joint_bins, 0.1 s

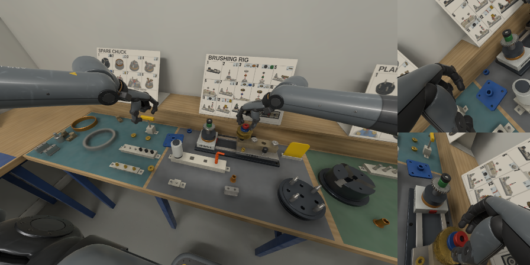R joints 96 61 -91 100 101 -42 6, 636 -62 1028, 0 -1 -100, 63 78 -1, 36, tips 16 20 123, 26 73 124, 6 73 124, -13 40 67. L joints 23 129 -21 131 105 -37 28, 499 339 1088, 0 1 -100, -98 18 0, 29, tips 17 -15 108, 27 -77 109, 6 -44 75, -13 -40 67. Torso joints 638. Base. Head 15 42. Camera 131 22 1400, 72 19 -67, 26 -97 0

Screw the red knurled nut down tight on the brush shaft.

112 115 155 105 144 98 76 96 128 128 128 128 128 128 128 128 128 128 128 128 128 128 128 128 129 128 127 79 128 128 128 128 128 128 128 128 128 128 128 128 128 128 128 128 128 128
